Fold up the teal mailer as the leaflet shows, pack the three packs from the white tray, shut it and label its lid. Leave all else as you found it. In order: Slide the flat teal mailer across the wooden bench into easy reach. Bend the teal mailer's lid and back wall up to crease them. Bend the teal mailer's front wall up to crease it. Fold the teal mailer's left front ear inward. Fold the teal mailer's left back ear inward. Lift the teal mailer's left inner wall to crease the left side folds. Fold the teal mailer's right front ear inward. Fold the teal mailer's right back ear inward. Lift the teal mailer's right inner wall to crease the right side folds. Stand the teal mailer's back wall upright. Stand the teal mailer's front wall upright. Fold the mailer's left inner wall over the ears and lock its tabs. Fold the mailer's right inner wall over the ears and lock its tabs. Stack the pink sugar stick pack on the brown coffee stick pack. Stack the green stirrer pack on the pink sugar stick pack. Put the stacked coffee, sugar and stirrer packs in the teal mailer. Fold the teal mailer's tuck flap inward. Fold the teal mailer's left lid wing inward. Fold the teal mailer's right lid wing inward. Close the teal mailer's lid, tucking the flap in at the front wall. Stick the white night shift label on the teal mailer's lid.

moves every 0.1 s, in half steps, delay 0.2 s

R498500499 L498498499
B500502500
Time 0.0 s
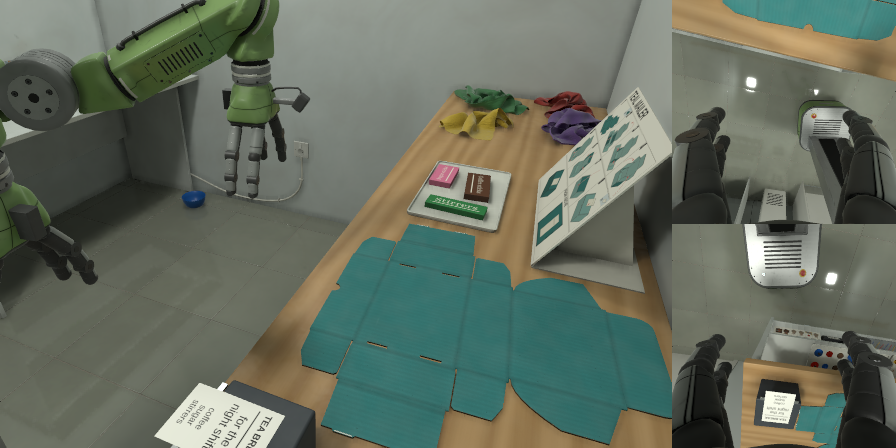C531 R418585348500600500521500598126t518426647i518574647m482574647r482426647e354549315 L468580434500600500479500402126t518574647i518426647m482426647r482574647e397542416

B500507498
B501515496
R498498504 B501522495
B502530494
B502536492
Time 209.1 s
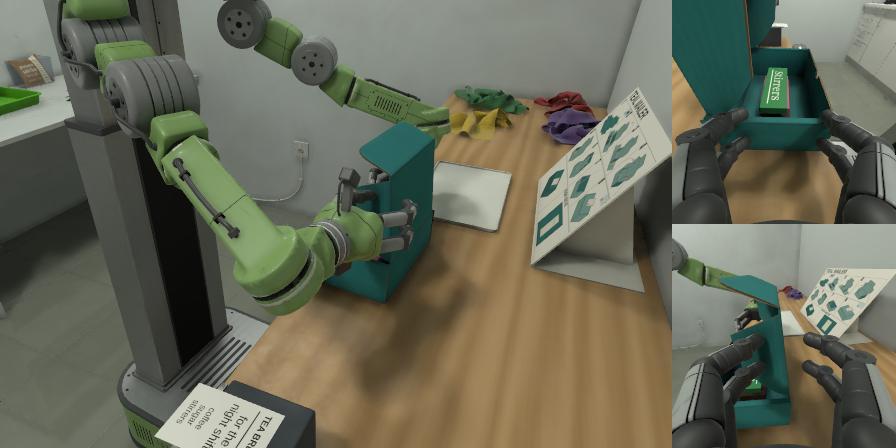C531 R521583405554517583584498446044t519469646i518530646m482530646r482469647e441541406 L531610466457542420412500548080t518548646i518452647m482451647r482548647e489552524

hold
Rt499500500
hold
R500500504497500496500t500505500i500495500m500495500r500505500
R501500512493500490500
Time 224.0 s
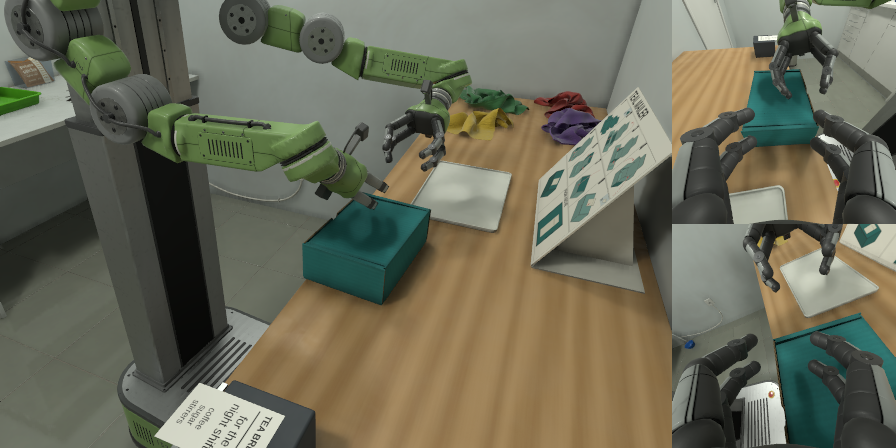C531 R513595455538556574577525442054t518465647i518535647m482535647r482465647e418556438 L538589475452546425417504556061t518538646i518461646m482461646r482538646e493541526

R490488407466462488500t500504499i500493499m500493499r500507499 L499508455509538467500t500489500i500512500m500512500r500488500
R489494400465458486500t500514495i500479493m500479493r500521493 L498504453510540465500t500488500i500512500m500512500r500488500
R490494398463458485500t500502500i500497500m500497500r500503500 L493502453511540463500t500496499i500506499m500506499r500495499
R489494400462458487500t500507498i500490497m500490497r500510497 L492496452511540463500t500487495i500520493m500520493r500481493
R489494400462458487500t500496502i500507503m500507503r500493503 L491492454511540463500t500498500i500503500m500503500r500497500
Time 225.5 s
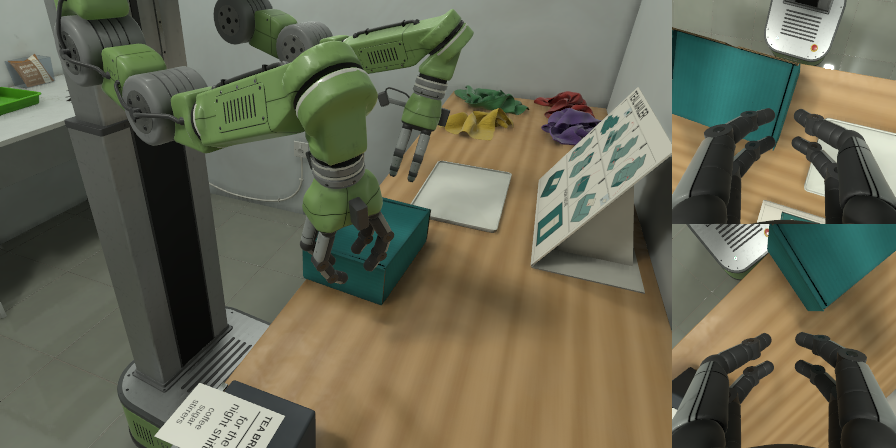C531 R505590379512597519587480546026t518479647i518521646m482521646r482479646e440547416 L535592465481598492527513596020t518518647i518482646m482482646r482518647e484543511

R488496402460458486500 L492500527508524479500
R488498402460458486500
R487498401461458484500
R488498408463462485500
R492496441476476491500
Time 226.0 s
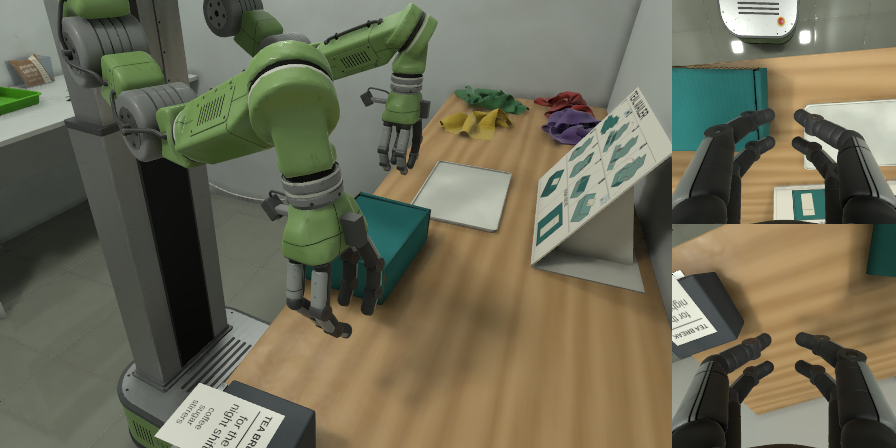C531 R503589352523597493561491579026t518479647i518521646m482521646r482479646e439551410 L534592472500600500548500588020t518518647i518482646m482482646r482518647e473549516

R495496478488490497500
L498498504
R500498504
hold
hold
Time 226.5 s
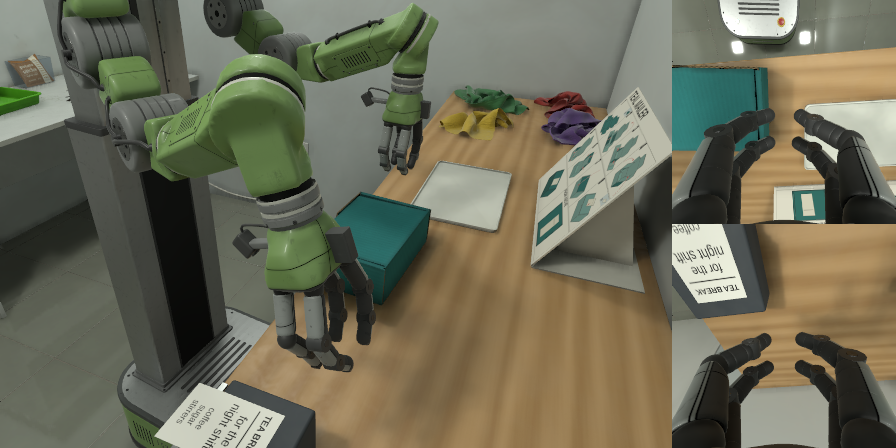C531 R502588341529594484548500588026t518479647i518521646m482521646r482479646e437554408 L534592472500600500548500588020t518518647i518482646m482482646r482518647e474549516

R501498503 L499500502
R500498504
hold
hold
hold
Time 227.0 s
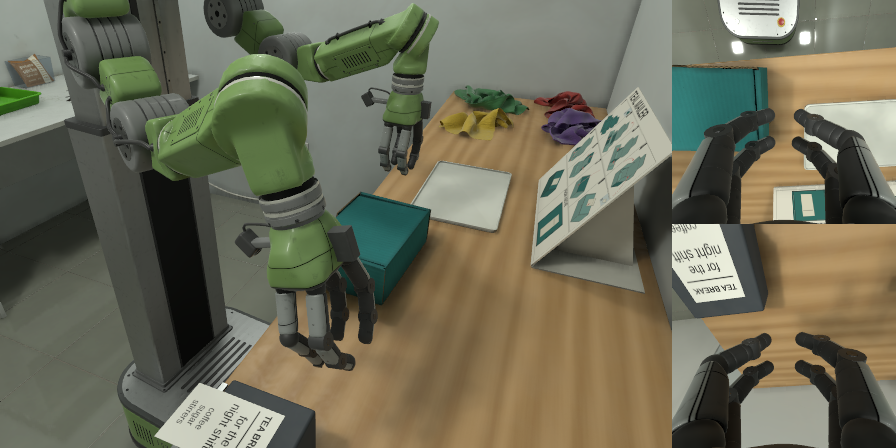C531 R502589342529594484548500588026t518479647i518521646m482521646r482479646e437554408 L534592472500600500548500588020t518518647i518482646m482482646r482518647e474549516

B496500497
B485500489
L498498504 B469501477
B454501467
B446502462
B446501462
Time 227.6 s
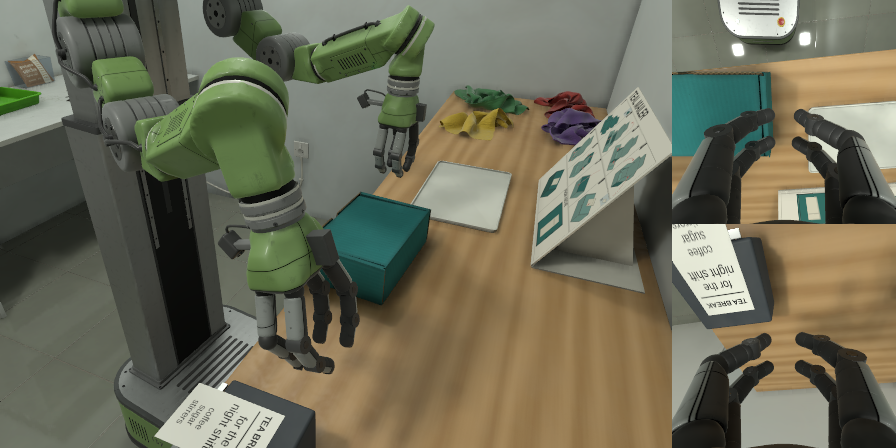C531 R489590342528594483552500585026t518479647i518521646m482521646r482479646e422555413 L528593470499600500552500585020t518518647i518482646m482482646r482518647e465549519

B452501465
B464501473
B482501486
hold
hold
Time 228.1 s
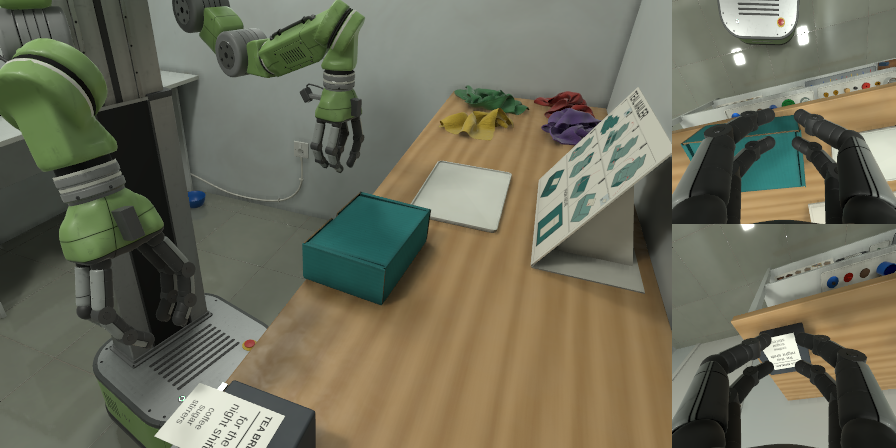C531 R447587349527594479562500579026t518479647i518521646m482521646r482479646e395554424 L500591472501600500562500579020t518518647i518482646m482482646r482518647e449549524

hold
hold
hold
hold
hold
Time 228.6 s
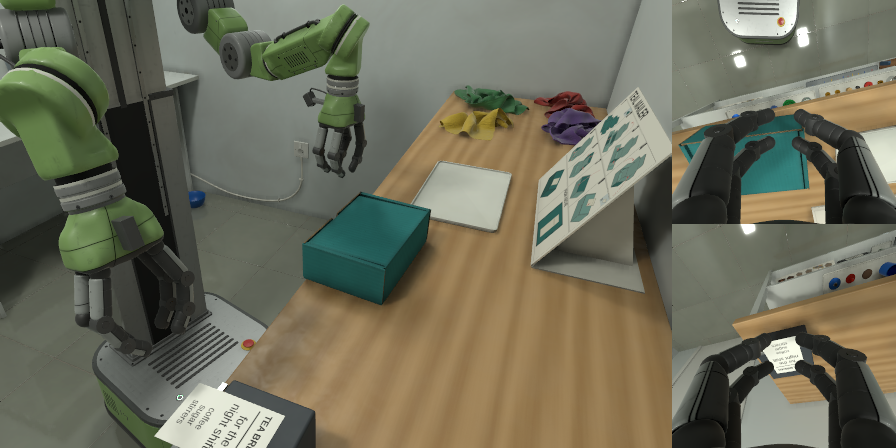C531 R450589347526594479562500579026t518479647i518521646m482521646r482479646e395554424 L503593470499600500562500579020t518518647i518482646m482482646r482518647e450549524

hold
hold
hold
R497498501503506493500 L516494461488500507500
R493498501508514484500 L534488419477500516500
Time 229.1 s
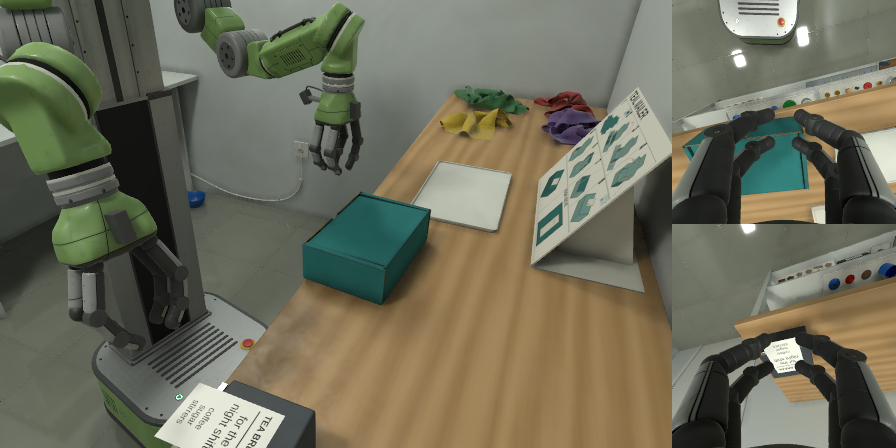C531 R449589347526594479562500579026t518479647i518521646m482521646r482479646e395554424 L502592471500600500562500579020t518518647i518482646m482482646r482518647e449549524

R493504497513520477500 L546486398471500520500
R494510493517526473500 L548490397470500521500
R492512494520532467500 L549492395468500521500
R491512496520534463500 L547490399468500521500
R489510495520536461500 L545488399467500518500
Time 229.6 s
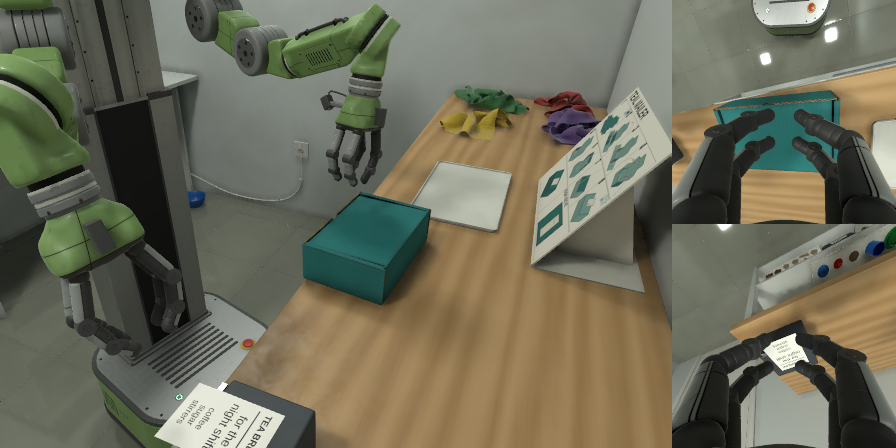C531 R448590347538591483571484569026t518479647i518521646m482521646r482479646e392555424 L510590451486598483560522577020t518518647i518482646m482482646r482518647e463545513

R489510495523536460500 L542488405470500517500
R491512496523536460500 L528492440480498510500
R492514494521536459500
R491512496520536461500
R490510498520536461500 L498498504498500499500
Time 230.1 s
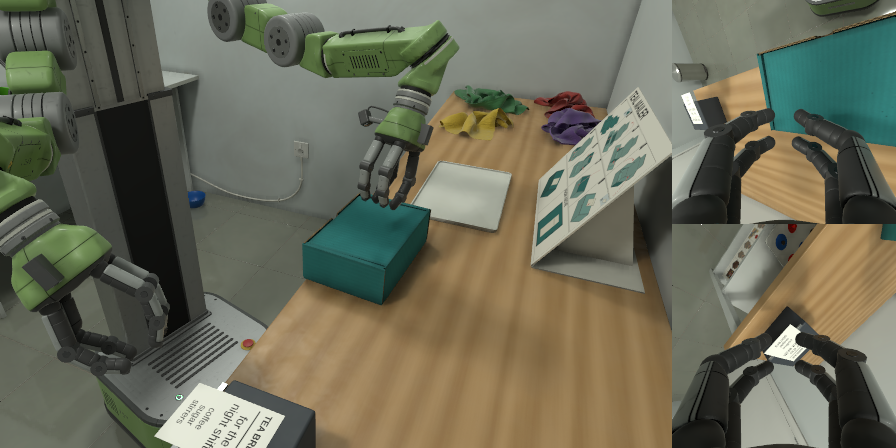C531 R447593344564575483576443533026t518479647i518521646m482521646r482479646e383560428 L521588426471587461555549568020t518518647i518482646m482482646r482518647e480537501

R492512498520534461500
R494512495520534463500
R495512496518530466500
R495510496515526472500
R496508500513522477500
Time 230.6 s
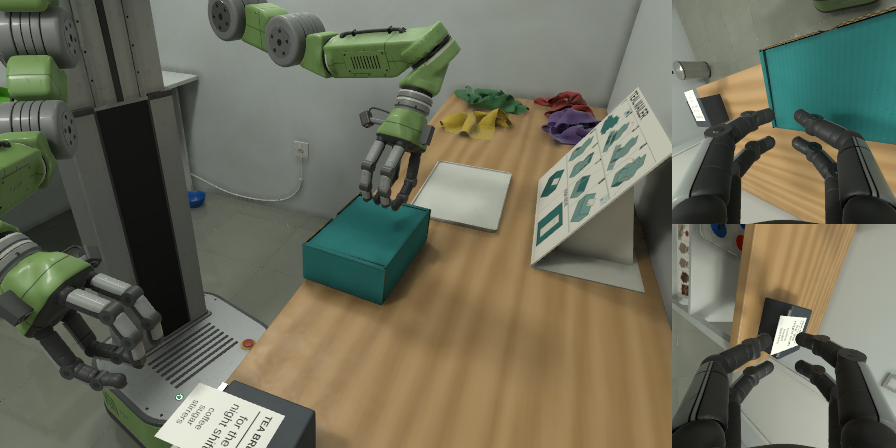C531 R445596342579554473556417498026t518479647i518521646m482521646r482479646e379565436 L521588426471587460555549568020t518518647i518482646m482482646r482518647e480538501

R497504501511518481500
R497502501505510489500
hold
hold
hold
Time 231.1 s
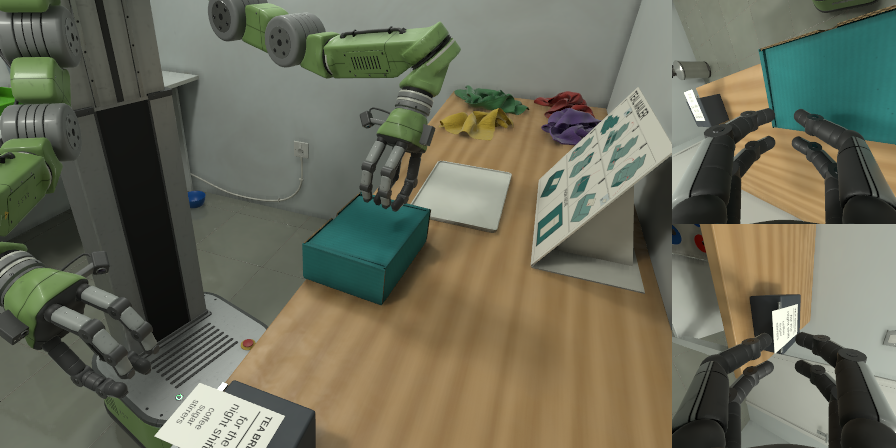C531 R445598341583544465540410482026t518479647i518521646m482521646r482479646e378567439 L521588426471587460555549568020t518518647i518482646m482482646r482518647e480538501

hold
hold
R498496504 L496498503
R496496503
L496498503
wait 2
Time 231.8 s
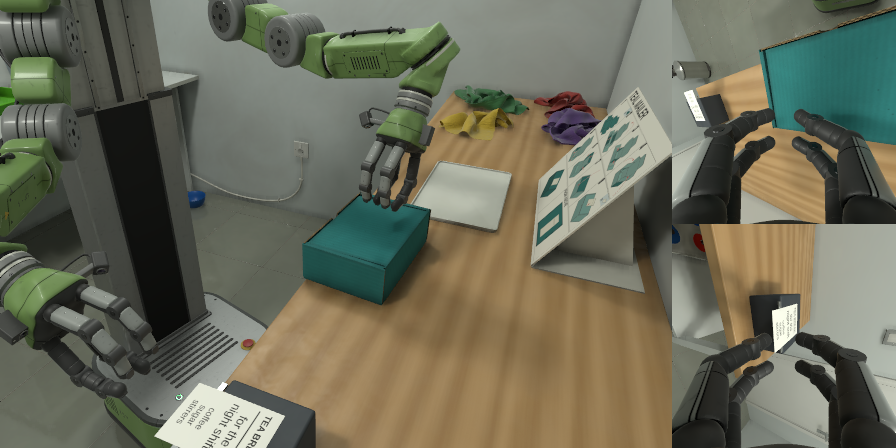C531 R445597341583544465540410483026t518479647i518521646m482521646r482479646e378567439 L521588426471587460555549568020t518518647i518482646m482482646r482518647e480538501

R509516500496500494500
R519536498495500487500
R525542494493502486500
R528534491494502489500
R531524490496500494500
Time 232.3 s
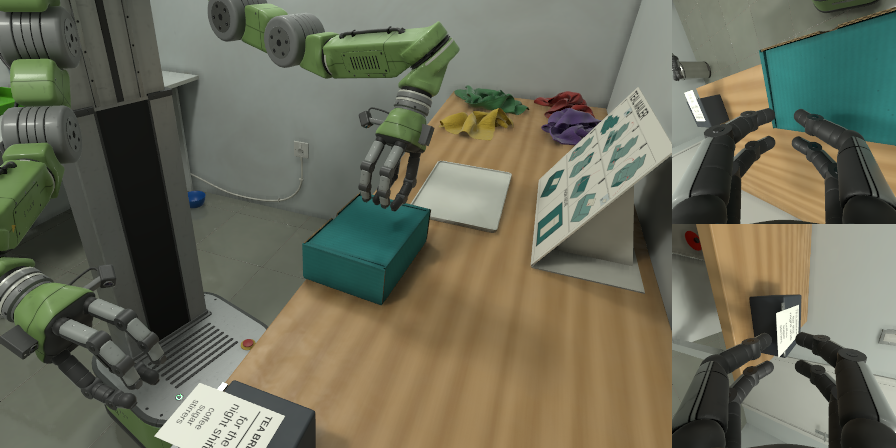C531 R447602341585538464535408485026t518479647i518521646m482521646r482479646e378568438 L521588426471587460555549568020t518518647i518482646m482482646r482518647e480538501

R534514489
R529508489
R526506492
R519504493
R516500494
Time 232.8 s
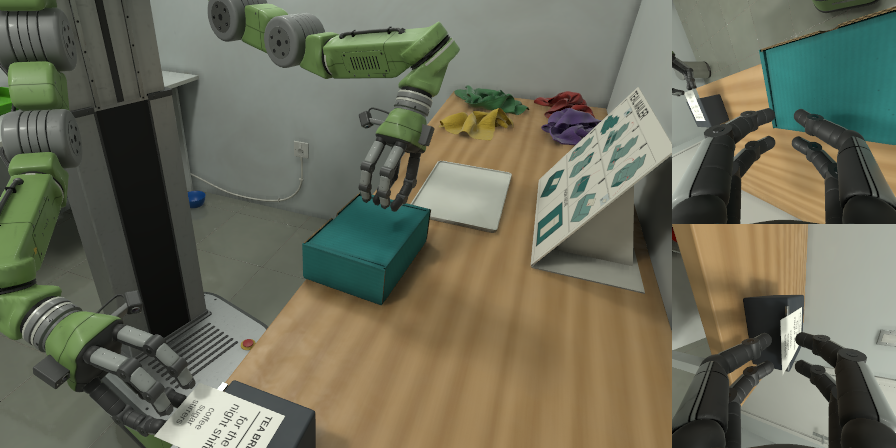C531 R455608337586534463531406487026t518479647i518521646m482521646r482479646e381567433 L521588426471587460555549568020t518518647i518482646m482482646r482518647e479538501

hold
hold
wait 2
Rt500504499i500497500m500498500r500502500
Rt500506499i500495500m500495500r500504500
Rt500506500
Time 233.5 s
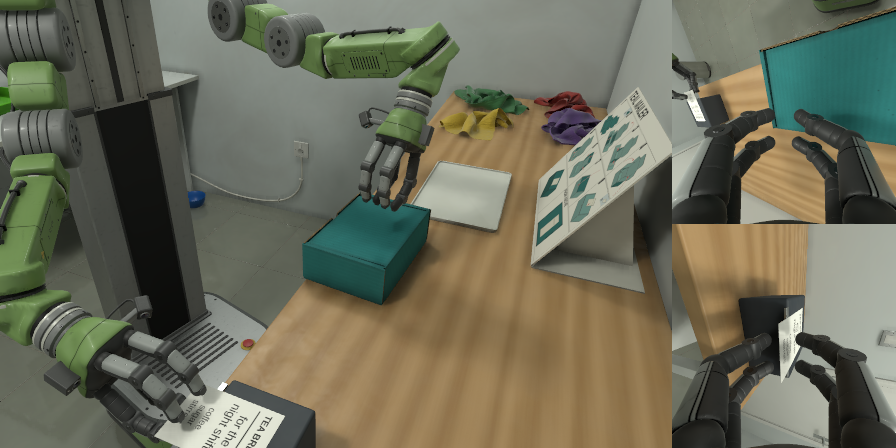C531 R458608336586534463532406487026t518479647i518521646m482521646r482479646e382567431 L521588426471587460555549568020t518518647i518482646m482482646r482518647e479538501

Rt500504500i500495500m500495500r500504500
Rt500504500i500495500m500495500r500504500
Rt500505500i500495500m500495500r500504500
Ri500495500m500495500r500504500
Rt500504500i500495500m500495500r500504500
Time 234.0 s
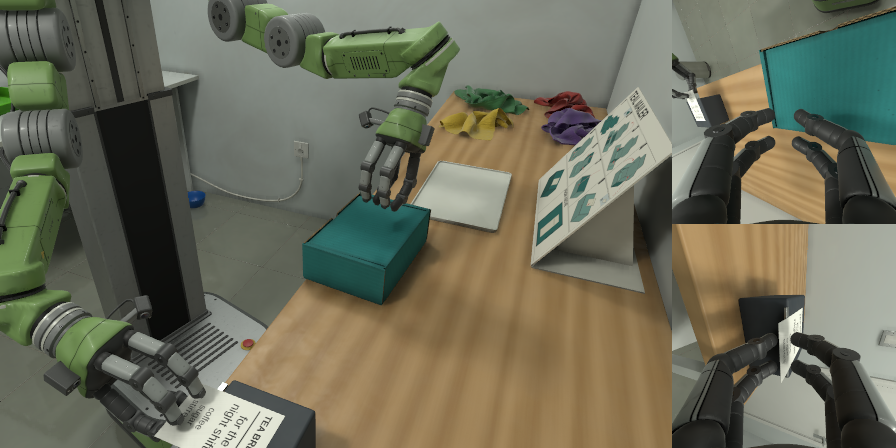C531 R458608336586534463532406487012t518486646i518515647m482515646r482484646e382567431 L521588426471587460555549568020t518518647i518482646m482482646r482518647e479538501

Rt500505500i500495500m500495500r500504500
Rt500505500i500495500m500495500r500504500
Rt500504500i500495500m500495500r500504500
Rt501500500i500500499m500499500r500504500
Ri500500499r500504500
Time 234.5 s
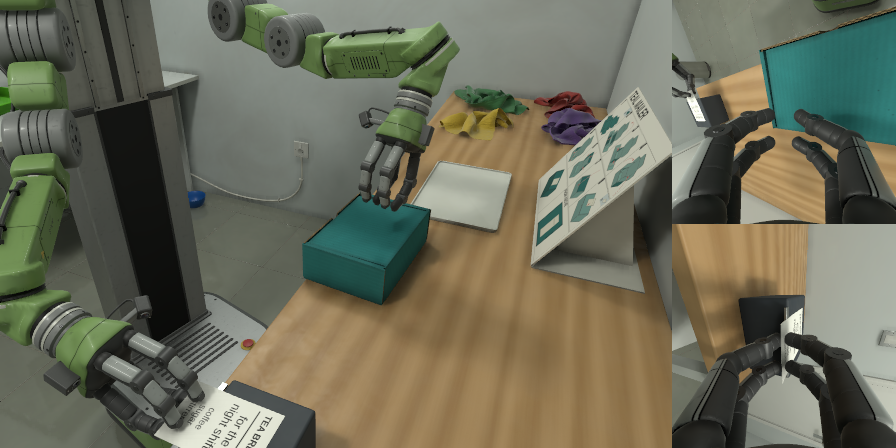C531 R458608336586534463532406487000t518493647i518508647m482508647r482490646e382567431 L521588426471587460555549568020t518518647i518482646m482482646r482518647e479538501

Rt500503498i500496498m500496498r500502499
Rt500506498i500492498m500492497r500504498
hold
R499494502m500493498
R499488502
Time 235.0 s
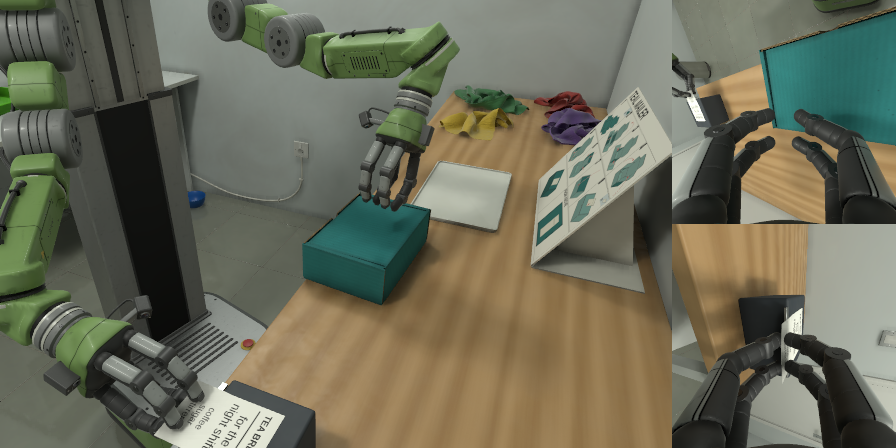C531 R458608336586534463532406487000t519493647i518507647m482507647r482492646e382567431 L521588426471587460555549568020t518518647i518482646m482482646r482518647e479538501

R498478504r500504498
R496470505
R490462507499500497500i500494497m500495497
R489450506497500492500
R496438498496500489500
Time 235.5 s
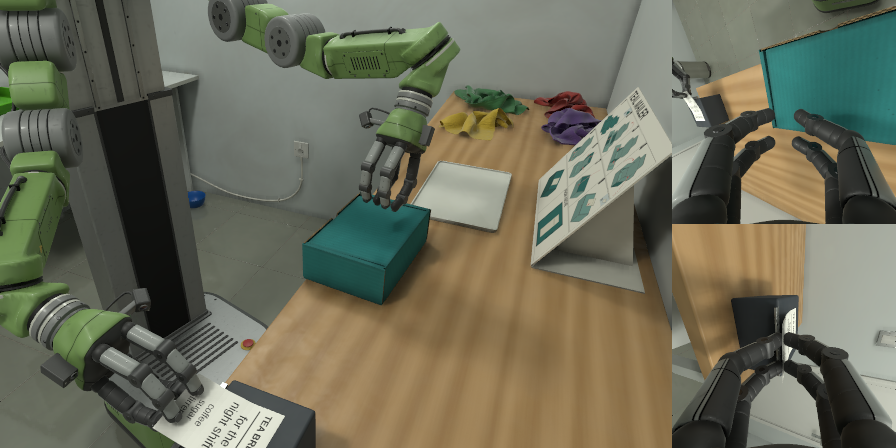C531 R458605336586535463532406487000t519494647i518506647m482506647r482492646e382567432 L521588426471587460555549568020t518518647i518482646m482482646r482518647e479538501

R509428485495500491500
R530432468
R548438454499502497500
R557444445
R557446445
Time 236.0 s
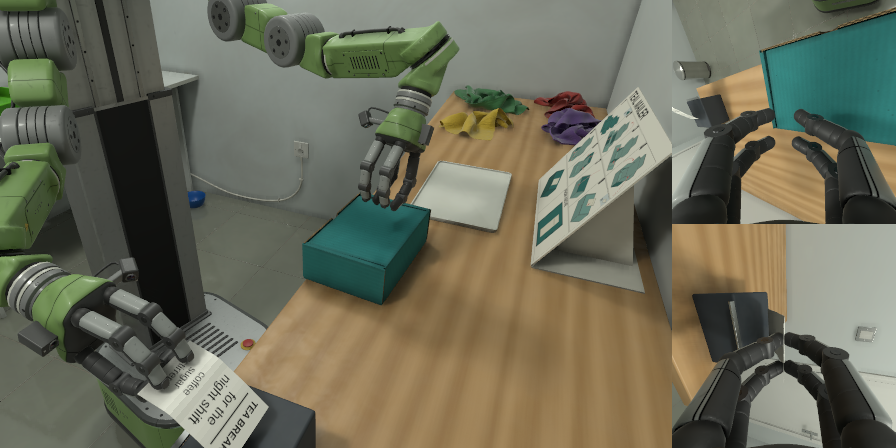C531 R459589333588528462526404489000t519494647i518507647m482506647r482493646e382565431 L521588426471587460555549568020t518518647i518482646m482482646r482518647e480538501

R555442444501502503500
R556442447
R556442447i500492497m500495498r500503499
R556444447
R557444449499502502500
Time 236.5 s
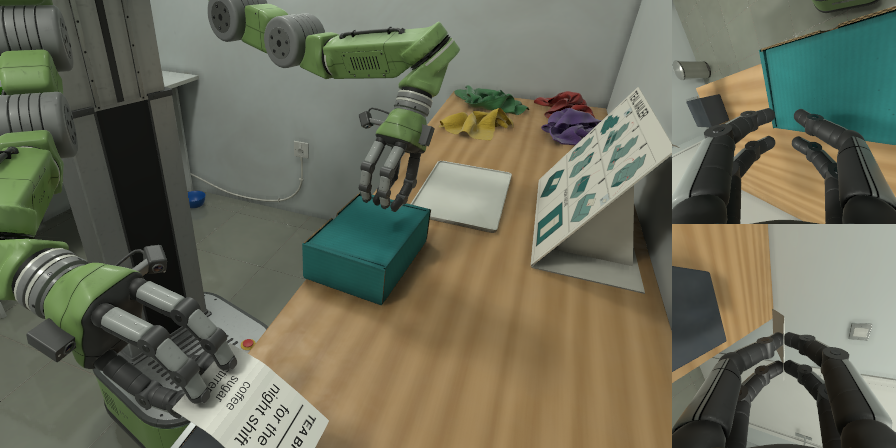C531 R475575318588528461526404488000t519494647i518507647m482506647r482493646e392554414 L521588426471587460555549568020t518518647i518482646m482482646r482518647e479538501

R557446463
R548460507501502503500
R535478554501504503500
R515500586
R502510596
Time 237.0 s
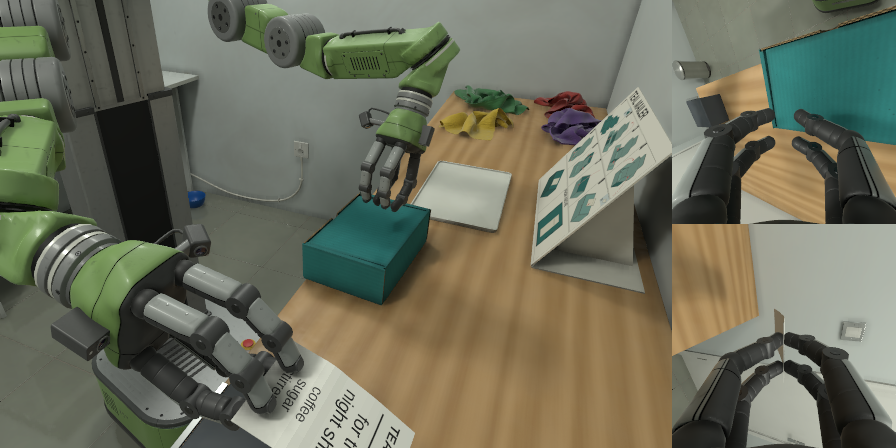C531 R490562307587529460527404488000t519494647i518507647m482506647r482493646e401541403 L521588425471587460555549568020t518518647i518482646m482482646r482518647e479538501

R495518599500500500500
R495520597500500500500
R495522597
R495524597500500500500
R495524597
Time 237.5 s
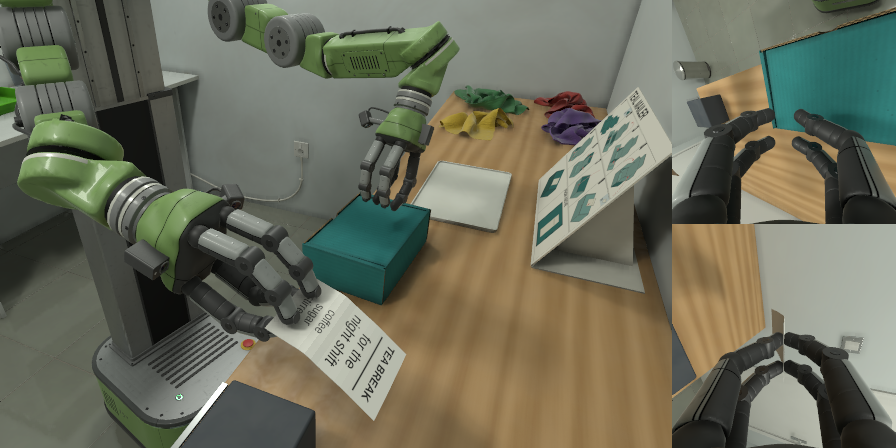C531 R491565331586531459528405487000t519494647i518507647m482506647r482493646e397554423 L521588426471587460555549568020t518518647i518482646m482482646r482518647e479538501

R495522597500500500500
R495524597
R495526595500502500500
R495528595
R496526593
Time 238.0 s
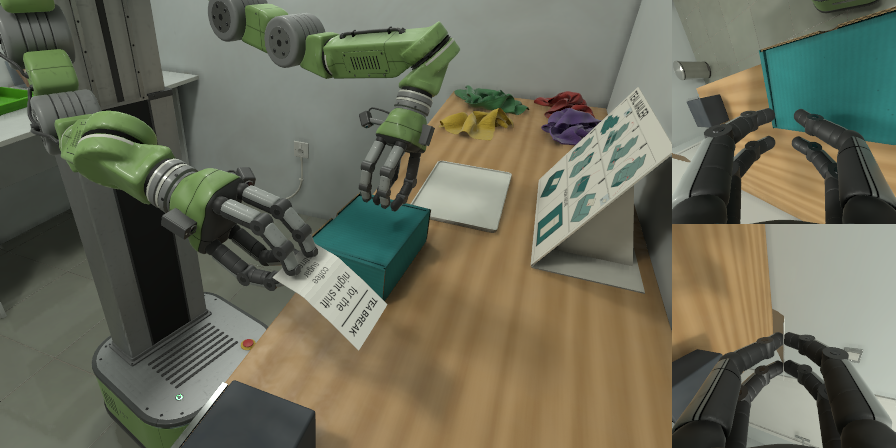C531 R489571356585531458528405487000t519494647i518507647m482506647r482493646e388563442 L521588426471587460555549568020t518518647i518482646m482482646r482518647e479538501

R495528595502500501500
R495526595
R497524596
R500524595500500500500
R502524594
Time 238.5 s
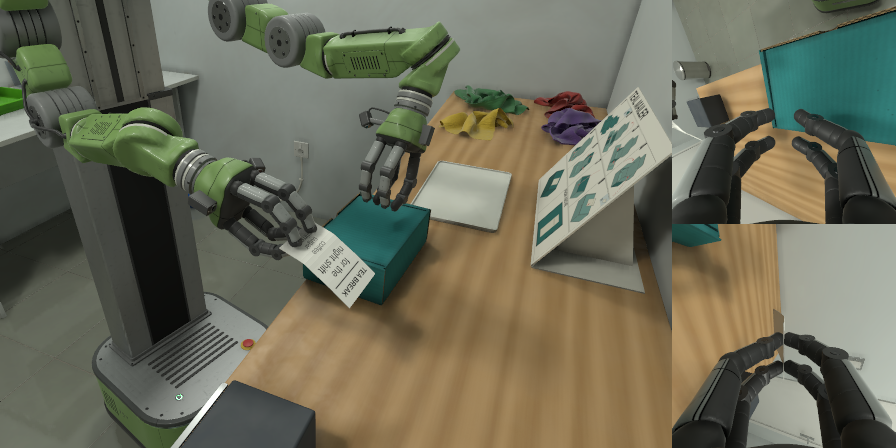C531 R488578381584532457529405485000t519494647i518506647m482506647r482493646e377565458 L521588426471587460555549568020t518518647i518482646m482482646r482518647e480538501

R506524596500500500500m500496499
R508522596
R511518595502502501500
R512516596
R515516595
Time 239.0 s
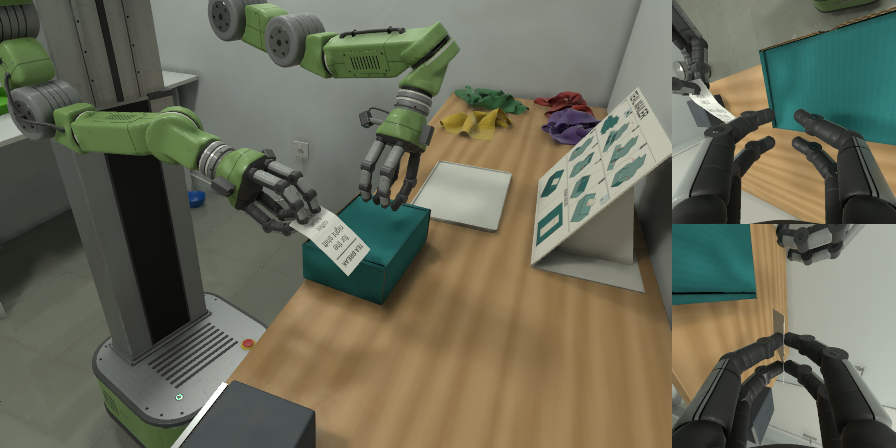C531 R489585405584533456529405485000t519494647i518506647m482506647r482493646e366565464 L521588426471587460555549568020t518518647i518482646m482482646r482518647e480538501

R520514593500500500500
R527510588
R539502573
R544494556502502501500
R546488535
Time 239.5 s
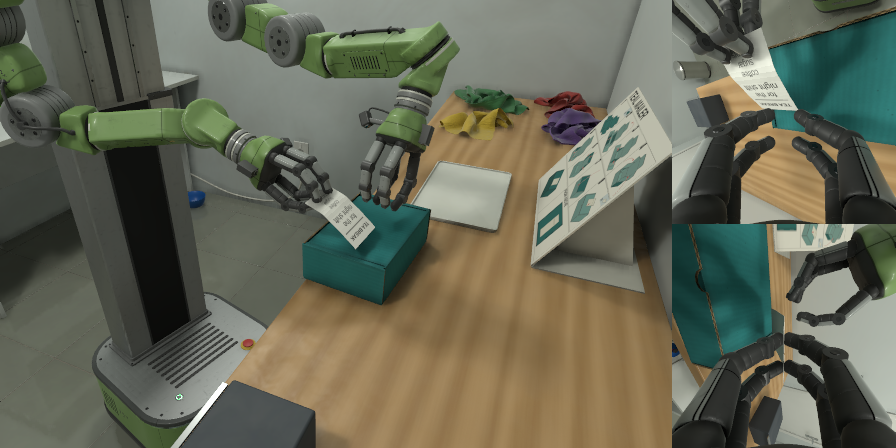C531 R494589430583533455530406485000t519494647i518506647m482506647r482492646e365567461 L521588426471587460555549568020t518518647i518482646m482482646r482518647e480538501

R542488519
R525508507503498504500
R510530502502498505500 L502498505498500499500
R501538498502500505500 L522494519495500491500
R498538499502500505500 L545492532492500485500
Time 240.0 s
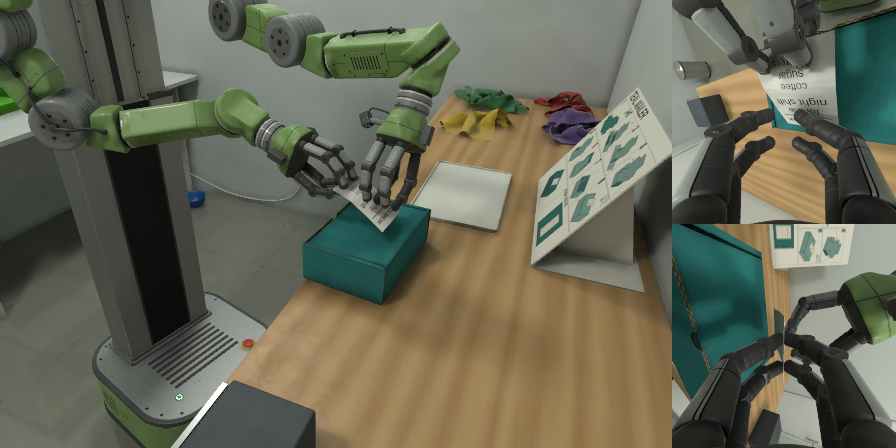C531 R505588438582535455531406483000t519494647i518506647m482506647r482492646e376568461 L521588426471587460555549568020t518518647i518482646m482482646r482518647e480538501

R500532500505500504500 L547492535490500484500
R500528500503500504500 L538496531493502486500
R500520500501500503500 L523496517495502491500
R498518499501500503500
hold
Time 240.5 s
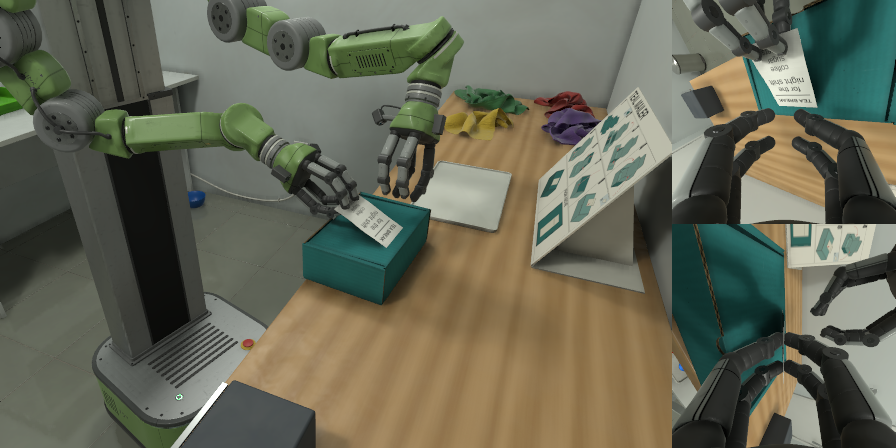C531 R506598438581539456534408481000t519494647i518506647m482506647r482492646e378569461 L531587433480587454560547564020t518518647i518482646m482482646r482518647e480540506

R498502499
hold
hold
hold
hold
hold
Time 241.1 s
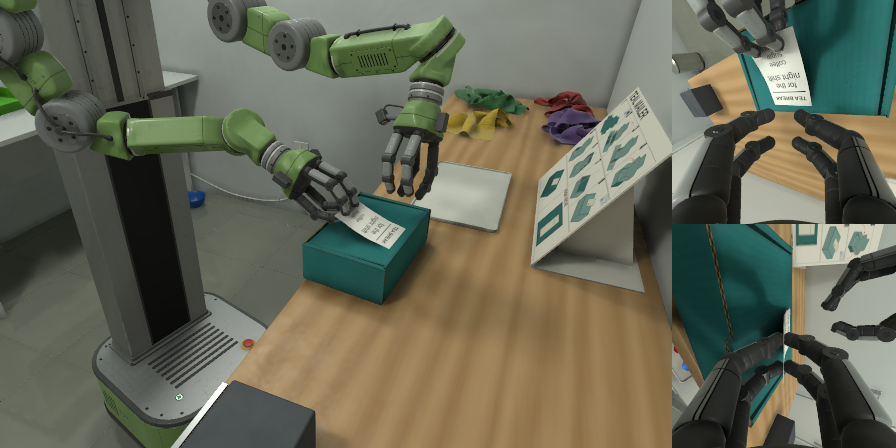C531 R506600438580540456536409481000t519494647i518506647m482506647r482492646e379569461 L532587433481587454561547564020t518518647i518482646m482482646r482518647e480541506

R496500498 L496498498
hold
hold
hold
L482512487502500501500
L469526472503500504500
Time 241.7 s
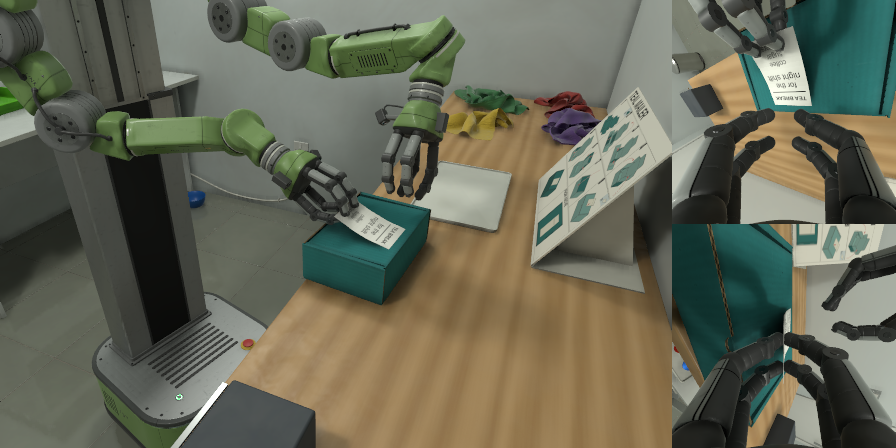C531 R506600438580540456536409481000t519494647i518506647m482506647r482492646e378569461 L532587433481587454561547564020t518518647i518482646m482482646r482518647e480541506

L462534467
L467530471501498503500
L474530479
L482530487
L487528494
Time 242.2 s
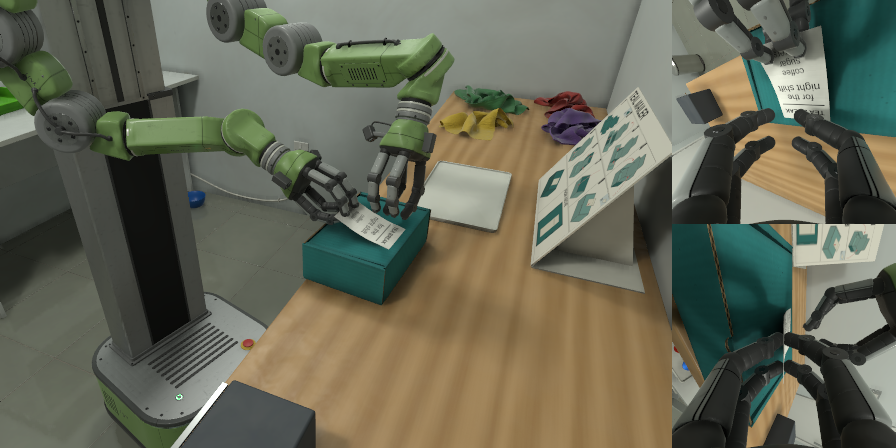C531 R506600438580540456536409481000t519494647i518506647m482506647r482492646e378569461 L525594426479587455559548565020t518518647i518482646m482482646r482518647e478542503

L494524499500502500500
L497518501
L497512501502500501500
L497510501
L497508501
